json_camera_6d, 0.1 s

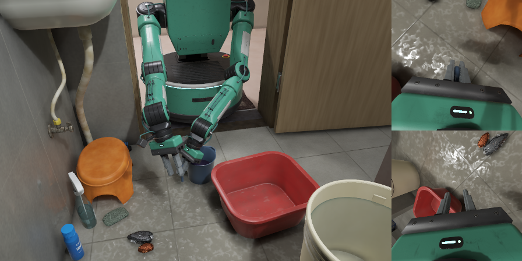R -71 140 1038, 29 93 22, -82 12 56, 32. L -65 176 1277, -43 89 17, -64 -43 64, 12. Camera 950, -2 -83 -56
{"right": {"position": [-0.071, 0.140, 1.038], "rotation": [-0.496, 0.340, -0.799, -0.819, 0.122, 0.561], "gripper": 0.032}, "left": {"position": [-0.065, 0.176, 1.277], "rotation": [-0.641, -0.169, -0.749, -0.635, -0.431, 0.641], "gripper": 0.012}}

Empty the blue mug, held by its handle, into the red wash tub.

{"right": {"position": [-0.071, 0.140, 1.038], "rotation": [-0.496, 0.341, -0.798, -0.819, 0.122, 0.561], "gripper": 0.032}, "left": {"position": [-0.065, 0.172, 1.274], "rotation": [-0.638, -0.168, -0.751, -0.636, -0.434, 0.638], "gripper": 0.000}}
